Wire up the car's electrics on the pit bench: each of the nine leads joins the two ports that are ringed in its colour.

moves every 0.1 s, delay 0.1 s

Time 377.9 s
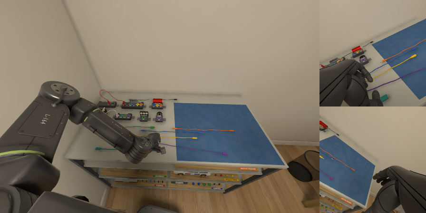C546 R615577278500600500521500598081t513490603i518589604m503590605r489590602l476588586e616563186 L496639319534594499496500400011t514478590i514444591m506464562r491466556l482467550e418562317 E513546

hold
L500512499t499505500i499495500e497516496
L500525499t499506500i499494500e498529493
L500538499e497541489
L500544499e500540489
L500543499
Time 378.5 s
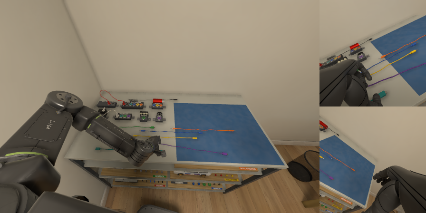C546 R615577278500600500521500598081t513490603i518589604m503590605r489590602l476588586e616563186 L497652319534594498496500400020t513483590i514438591m506464562r491466556l482467550e418573314 E513546

L500537498
L499524498500500500500e502519493
Le498511495
hold
hold
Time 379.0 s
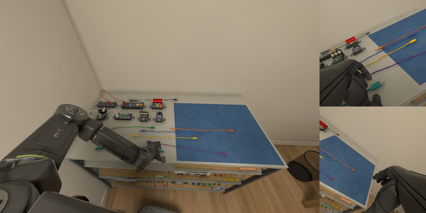C546 R615577278500600500521500598081t513490603i518589604m503590605r489590602l476588586e616563186 L497660318534594499496500400020t513483590i514438591m506464562r491466556l482467550e418581311 E513546

hold
L498508507500499500500t500497500i500503500
L497516514t501495500i501505500
L497522518
L497523516500499500500i500503500e506507499
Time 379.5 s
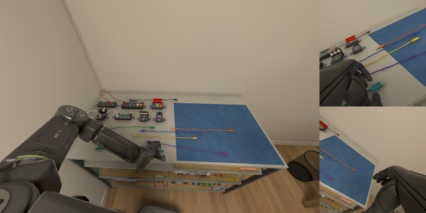C546 R615577278500600500521500598081t513490603i518589604m503590605r489590602l476588586e616563186 L497664322534594499497500400014t514480590i514442591m506464562r491466556l482467550e419583311 E513546

L497520510t500498500e507508499
L498517504t499501500i500502500r500500499e506507499
L498510501t500494498i501509497m500500498r500500498l500500498
Lt500500499i500501500m500499500r500500499l500500499
Lt501500501i500498501l500500501
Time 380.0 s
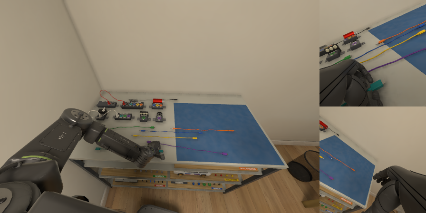C546 R615577278500600500521500598081t513490603i518589604m503590605r489590602l476588586e616563186 L496671325534594499498500400007t514476589i515448590m506464561r491466555l482467549e421585310 E513546

Lt500502501r500500501l500500501
Lt500502502
Li499497501
Lt500497501i500504501
Lt500496501
hold
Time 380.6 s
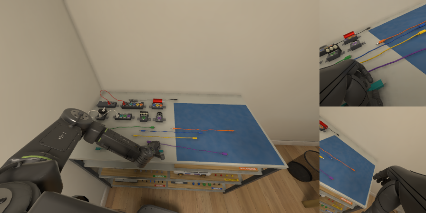C546 R615577278500600500521500598081t513490603i518589604m503590605r489590602l476588586e616563186 L496671325534594499498500400007t515475590i515448591m506463562r491466555l482467550e421585311 E513546

L499500499t500497500i501505500
Li501505500
Lt499502500i500501500
Lt500499498i500502498m500501499r500500499l500500499
Lt500497498i500503498m500500497r500500497l501500498
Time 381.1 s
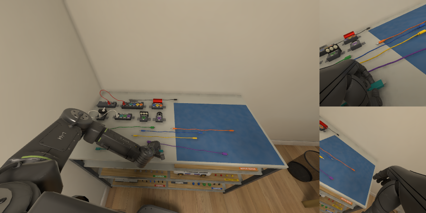C546 R615577278500600500521500598081t513490603i518589604m503590605r489590602l476588586e616563186 L496671325534594499498500400005t515474590i515451591m506463562r491466555l482467550e421585310 E513546

Lt500497499i500502499
Lm500500497l501500498
Lt500498500m500500497r500500498l500500498
hold
Lr500499498l500499499
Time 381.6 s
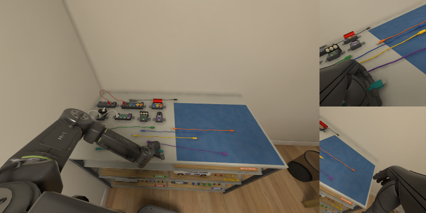C546 R615577278500600500521500598081t513490603i518589604m503590605r489590602l476588586e616563186 L496671325534594499498500400004t515473590i515451591m506463557r492466551l482467546e421585310 E513546

hold
L499498499t500497499i500503499
L499486499i501504499m500500499r500499499l500500499
L497471499t501496498i501504498m500500498r500499498l500499498
L492456498499502500500t501495499i501505498e481470505
L487448496496504500500m500500498r500499498e475461504
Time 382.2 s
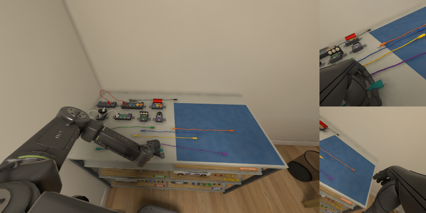C546 R615578278500600500521500598081t513490603i518589604m503590605r489590602l476588586e615563186 L495661324534594498497499400003t515473590i516451592m506463555r492464549l482465544e417581311 E513546

L481442495494506501500t501493498i501506497m500499498l500500499e469450502
L477438494493508502500i501507496r500500498l500500499
L475435494492509502500t501492496i502508495
L474434494492509502500t501491496i502509495e456452479
L474434493491509502500t501490495i502510494
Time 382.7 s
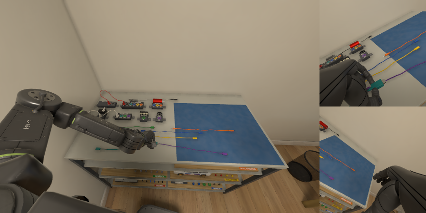C546 R615577278500600500521500598081t513490603i518589604m503590605r489590602l476588586e616563186 L486637322531594486487490401003t515473590i517451592m506462553r492464547l482465543e402560308 E513546

L475434493491509502500
L475434493491509502500r500499500
L476434493492509502500
L476435493492509501500
L478436493491509501500e477477467
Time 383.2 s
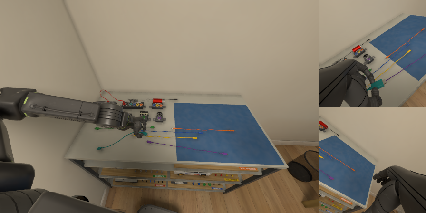C546 R615577278500600500521500598081t513490603i518589604m503590605r489590602l476588586e616563186 L475607319525592471475477406003t516472590i517451592m506462553r492464547l482465543e387544294 E513546

L482441494491509502500
L487445496491510502500
L493451498491510502500
L497454499491510502500
L501459499491509502500
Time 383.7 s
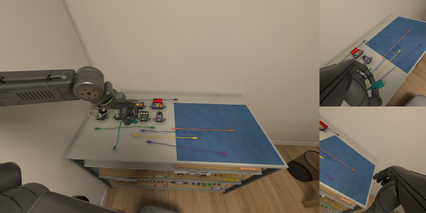C546 R615577278500600500521500598081t513490603i518589604m503590605r489590602l476588586e616563187 L470585318517588456464464414003t516472590i517451592m506462553r492464547l482465543e383537288 E513546

L503464498492508502500
L506476497495506501500
L507490495498503501500
L505509496502499502500t502492497i500509495m500500499l500499499
L502524499506496503500t501495498i499506497e502500503
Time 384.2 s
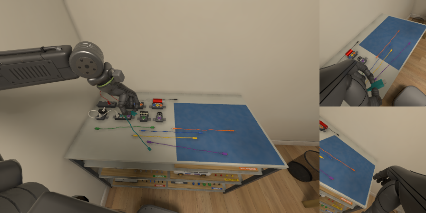C546 R615577278500600500521500598081t513490603i518589604m503590605r489590602l476588586e616563186 L473579317512586451460459418003t516472590i517451592m506462553r492464547l481465543e387533291 E513546

L497535504509495503500t501496499e500505502
L493538508510495503500t501495498
L493528507507496502500t501494498
Lt500493497i501507496
Lt500491496i501508496
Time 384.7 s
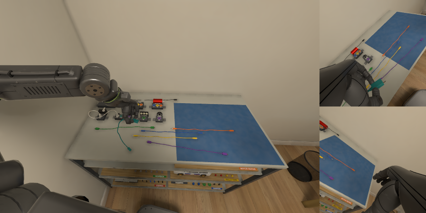C546 R615578278500600500521500598081t513490603i518589604m503590605r489590602l476588586e616563186 L471592319512591461466467412004t516473591i515452592m506462552r492463547l481464542e386536291 E513546

L499501499t500495498i501505498
Lm500500501
Ll501501501
hold
hold
